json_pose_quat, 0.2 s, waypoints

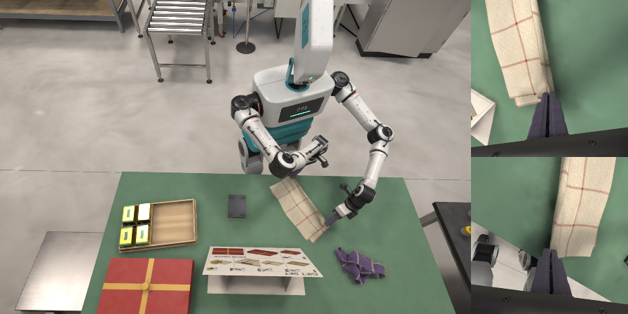R 269 -14 839, 5 -34 -94, 15 -93 35, 2. L 558 29 840, 5 -34 -94, -14 93 -35, 2. Base. Camera 747 -544 2017, -50 20 -84, 35 94 2
{"right": {"position": [0.269, -0.014, 0.839], "rotation": [0.176, 0.981, 0.078, 0.010], "gripper": 0.002}, "left": {"position": [0.558, 0.029, 0.840], "rotation": [0.014, -0.075, 0.981, -0.176], "gripper": 0.002}, "base": [0.000, 0.000, 0.000]}

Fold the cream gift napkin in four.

{"right": {"position": [0.265, 0.009, 0.826], "rotation": [0.173, 0.982, 0.078, 0.005], "gripper": 0.000}, "left": {"position": [0.556, 0.056, 0.826], "rotation": [0.016, -0.077, 0.981, -0.175], "gripper": 0.000}}
